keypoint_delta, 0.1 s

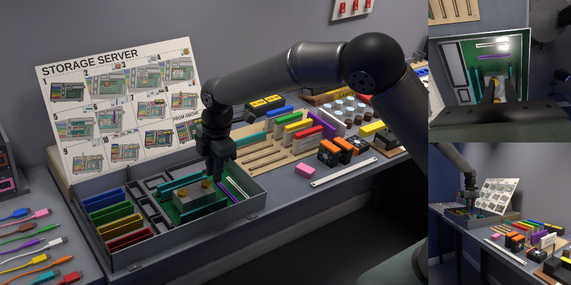R 31 727 902, 0 100 0, 53 0 -85, 21. Camera 825, 2 57 82, 100 -4 0

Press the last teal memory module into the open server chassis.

R519503548502500496498500504
